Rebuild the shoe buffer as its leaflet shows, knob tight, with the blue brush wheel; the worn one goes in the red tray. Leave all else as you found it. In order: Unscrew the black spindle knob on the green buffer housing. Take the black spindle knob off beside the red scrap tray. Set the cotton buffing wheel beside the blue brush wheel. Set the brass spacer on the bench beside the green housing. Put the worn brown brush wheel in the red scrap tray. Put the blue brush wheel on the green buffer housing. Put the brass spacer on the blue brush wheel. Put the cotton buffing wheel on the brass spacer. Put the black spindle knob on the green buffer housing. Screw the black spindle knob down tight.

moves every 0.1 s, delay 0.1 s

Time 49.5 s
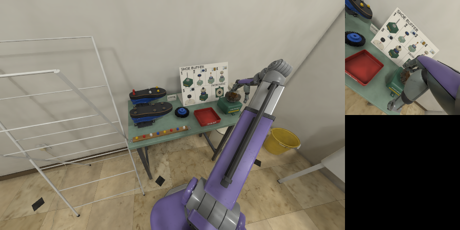C545 R598599400500600500467500594093t515490622i521603619m504605623r487605619l472601598e597561357

hold
R500497500
R500490500
R499485500e500486500
R499482499e500482500
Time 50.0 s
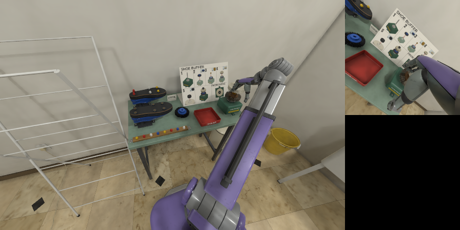C545 R598597400500600500467500594093t515490622i521603619m504605623r487605619l472601598e597560357

R500479499e500479500
R500476500e500476500
R500475500e500475500
R499475500e500476500
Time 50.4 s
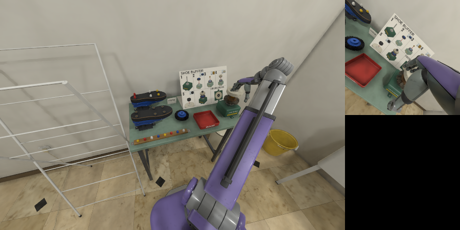C545 R602600399500600500467500595093t515490622i521603619m504605623r487605619l472601598e601561356

R500478499e500479500
R500481500e500481500
R500484500e499483500
R499489500e499488500
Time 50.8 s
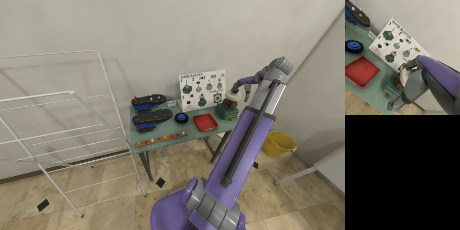C544 R599599398500600500467500594093t515490622i521603619m504605623r487605619l472601598e598562356

hold
hold
hold
hold
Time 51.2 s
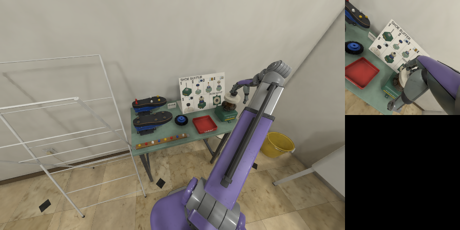C544 R603603400500600500467500595093t515490622i521603619m504605623r487605619l472601598e602564357

hold
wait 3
Re501500500
R500500500e500499500
hold
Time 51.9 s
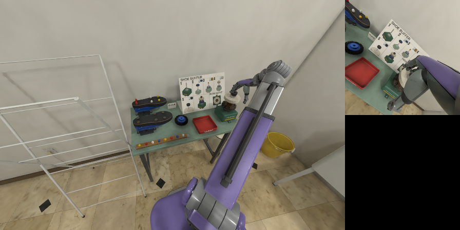C544 R603603400500600500467500595093t515490622i521603619m504605623r487605619l472601598e602564357

Re499498499
Re499498499
Re500497499
Re500497498
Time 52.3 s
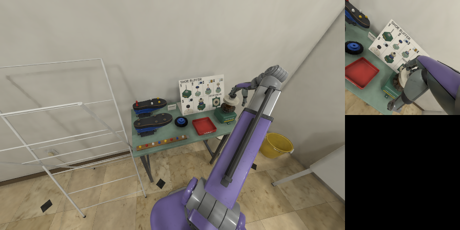C545 R599608396500600500467500594093t515490622i521603619m504605623r487605619l472601598e598569353

Re499497499
Re499497499
Re498496499
Re498496499
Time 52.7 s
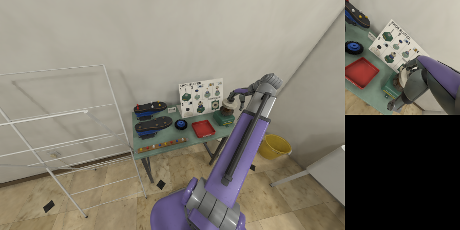C545 R598616396500600500467500594093t515490622i521603619m504605623r487605619l472601598e597576352

Re499496499
Re499496499
Re499496499
Re499496499
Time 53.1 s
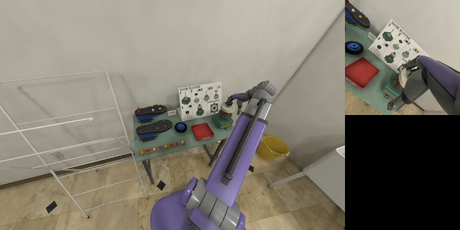C544 R601624398500600500467500594093t515490622i521603619m504605623r487605619l472601598e599582354

Re499496499
Re499496499
Re499496499
Re499496499
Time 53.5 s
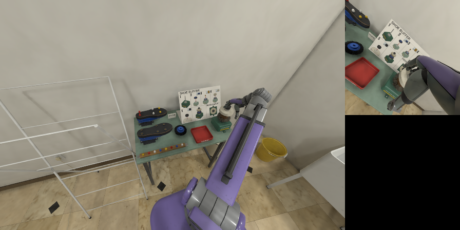C545 R602633396500600500468500595093t515490622i521603619m504605623r487605619l472601598e600589351

Re499496499
Re500497499
Re499497499
R500498499e499497500
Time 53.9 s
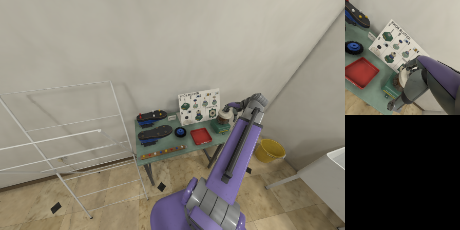C544 R599641396500600500467500594093t515490622i521603619m504605623r487605619l472601598e597596351

Re499497500
Re500497499
hold
hold
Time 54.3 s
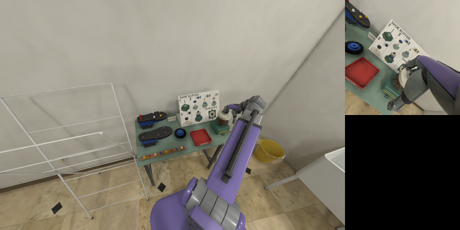C544 R597646397500600500467500594093t515490622i521603619m504605623r487605619l472601598e595601352

hold
hold
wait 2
B494497500
B482491500
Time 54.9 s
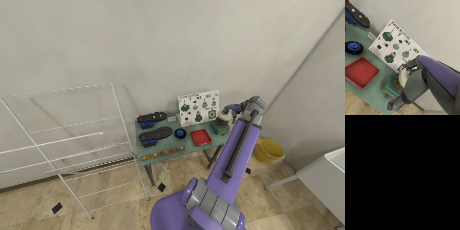C544 R597647397500600500467500594093t515490622i521603619m504605623r487605619l472601598e595601352

B470485500
B466482500
B471485500
B484492501
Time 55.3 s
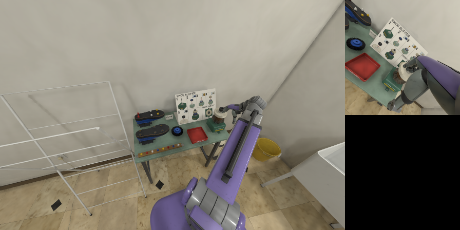C545 R603651393500600500467500594093t515490622i521603619m504605623r487605619l472601598e600606348

hold
hold
hold
hold
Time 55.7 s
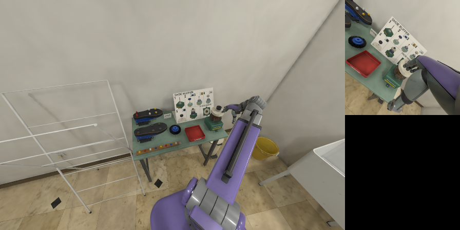C545 R601647397500600500467500594093t515490622i521603619m504605623r487605619l472601598e599602352

hold
hold
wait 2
Ri501500500m501500500r500487503l500496502
Ri502500500r500461499l501477507
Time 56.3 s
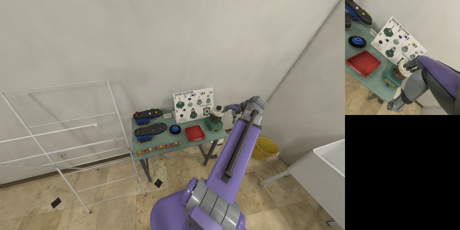C545 R601647397500600500467500594093t515490622i521603619m504605623r487605619l472601598e599601352

Ri502500500m502500500r502436478l506450499
Rr503445462l509442479
Rr503467462l508456468
Rr501489477l505480475
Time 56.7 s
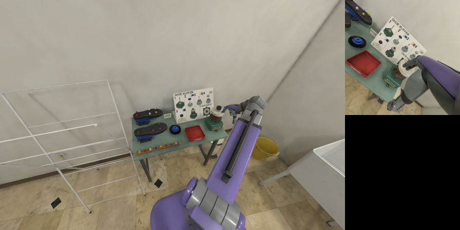C545 R601647397500600500467500594093t515490622i523603619m506605623r489543602l477553599e599601352

Rr501497491l502495490
Rt500501500i500499500m500499500r501499496l502499494
R499500502500503500500t500505500i500496501m500495500
R499499506500507500500t500508500i500493502m500492500
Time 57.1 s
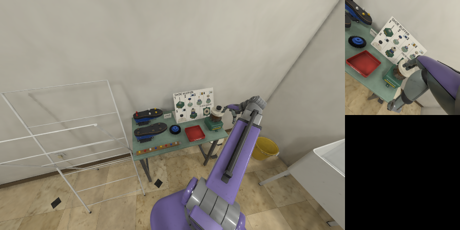C545 R601647397500600500467500594093t515490622i523603619m506605623r491532580l480533575e599601352

R499499511500511500500t500510500i500491503m500490500
R498499514500515500500t500510500i500491503m500490500
R498500516500518500500t500505500i500492502m500495500
R498499518501520500500t500504500i500498501m500495500
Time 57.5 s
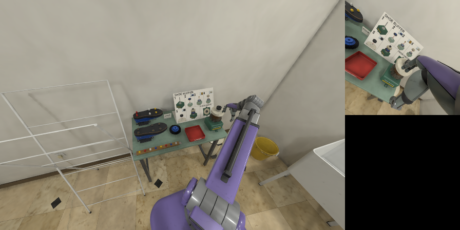C545 R601647401500600500480500598078t515501622i523594622m506594623r492532578l481533571e596601354

R498499519501520499500m500499500
R497499518500520499500t500508500i500497500m500495500r500499498l501500499
R497500518500521499500t500499500i500499500m500499500r500500499l501500500
R497499519500521500500t499500500i500499500
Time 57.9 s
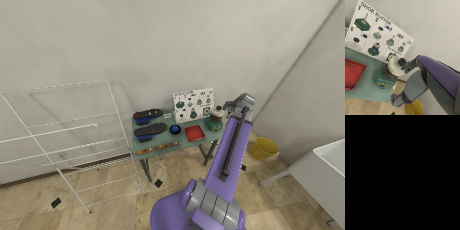C545 R600647408500600500507500600069t515506622i523590623m506590623r492531578l481533571e589601359

R498499519501521500500t500498500
R498499519501520500500
R498500518500520499500
R498500518500520499500
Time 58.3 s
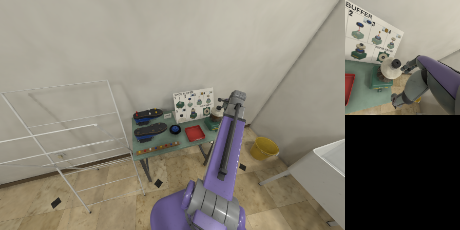C545 R600647415499600500535500594068t515506622i523589623m506589623r492532578l482532571e583601365

R498499519500521499500
R497499519500520500500
R498499519500521500500
R498499518500521500500
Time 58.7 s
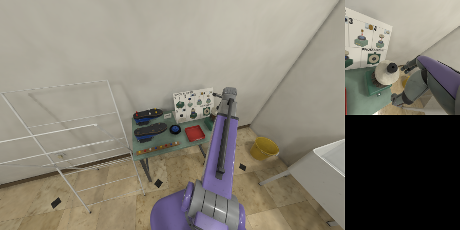C545 R599647423500600500559500581068t515506622i523589623m506589623r492532578l482532571e577601375

R498499518501520499500
R498500518500520499500
R498500519500520500500
R498499519500521500500
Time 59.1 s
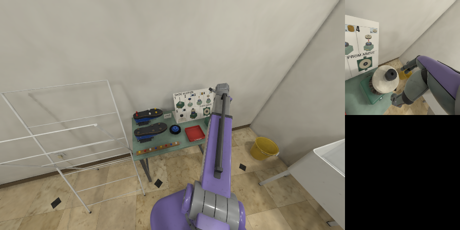C545 R598647430500600500579500561068t515506622i523589623m506589623r492532578l482532571e571601386

R498499517500519500500
R498499515500517499500
R498500512500513499500
R499499509500510500500
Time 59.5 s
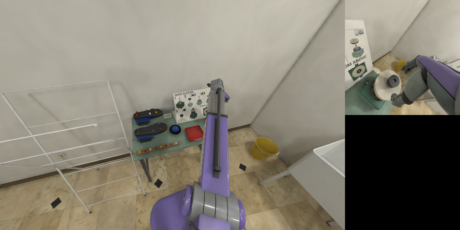C545 R597647437500600500592500539068t515506622i523589623m506589623r492532578l482532571e567601398

hold
R500499501500502500500
hold
hold
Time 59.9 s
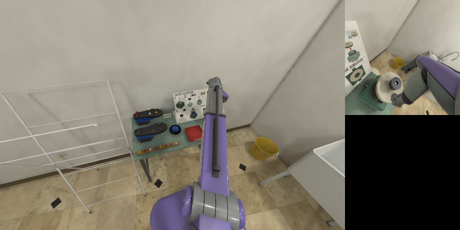C545 R597647439500600500595500530068t515506622i523589623m506589623r492532578l482532571e566601403

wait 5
R500498498
hold
hold
hold
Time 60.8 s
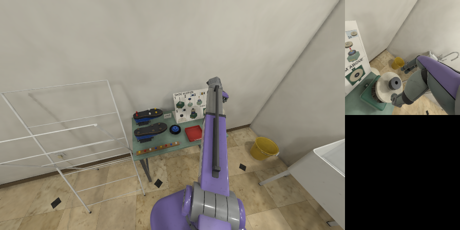C545 R597647439500600500595500530068t515506622i523589623m506589623r492532578l482532571e566600403

R502502499500503500500t500502500i500497500m500499500
R504505498500506500500t500505500i500495500m500496500
R506508498500510500500m500495500
R507509497500512500500t500510499i500494500m500495499r500499499l501500499
R507510497500513500500t500498500i500499500m500499500r499500500l501500500
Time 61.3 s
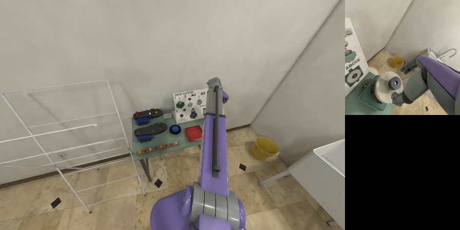C545 R598648439500600500597500525062t515509622i523585623m506587623r492532578l482532571e567602404

R507510497500513500500t500499500m500499500
R505510498500512500500
R504510498500510500500
R502511498500510500500
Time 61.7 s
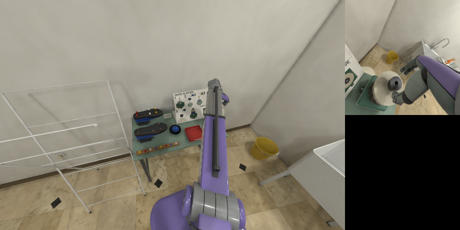C545 R601653438500600500600500506058t515511622i523583623m506584623r491532578l482532571e568606408

R501513498500510500500
R500513499500509500500
R500511500500510500500
R500506499500520500500
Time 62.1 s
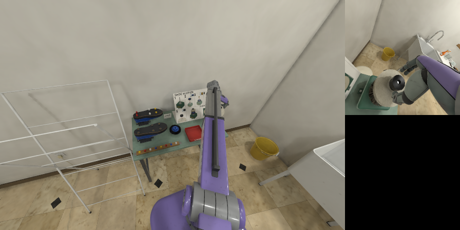C545 R602658438500600500600500493058t515511622i523583623m506584623r491532578l482532571e568610411

R500503499500532500500
R500500499499540500500
R500499499499542500500
R500499499499542500500
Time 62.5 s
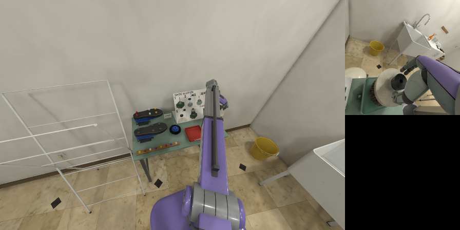C545 R602660437500600501590500457058t515511622i523583623m506584623r491532578l482532571e569611421

R501500499501539500500
R501500499501526500500
hold
hold
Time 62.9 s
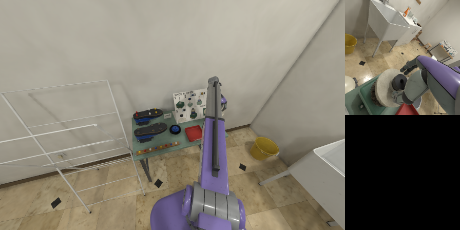C545 R602660437501600501562500422058t515511622i523583623m506584623r491532578l482532571e576611432

hold
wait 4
Rt500502500i500496500m500498500
Rt500505500i500493500m500495500
Rt500508500i500490500m500492500
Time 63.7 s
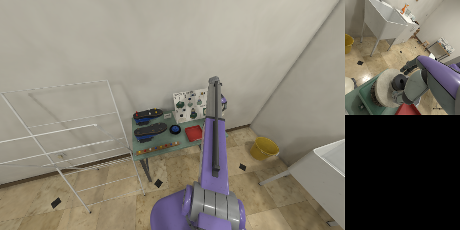C545 R602660437501600501558500419058t515511622i523583623m506584623r491532578l482532571e576611433

R499498500t500510500i500489500m500490500
R499498500499499500500t500509500i500490500m500489500
Rt500502500i500496500m500495500
Rt500495500i501500500m501500500
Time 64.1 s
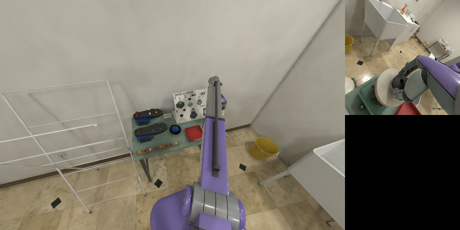C545 R602660437501600501558500419039t515519622i523571623m506574623r491532578l482532571e576611433

Rt501511497i499493499m500493498r500499498l501500499
R500499499500499500500t502527491i498484496m500485494r500499496l501499496
R500498499500498501500t504538484i497479494m499479491l502499496
R500498499500492500500t504536485r500499496l502499496
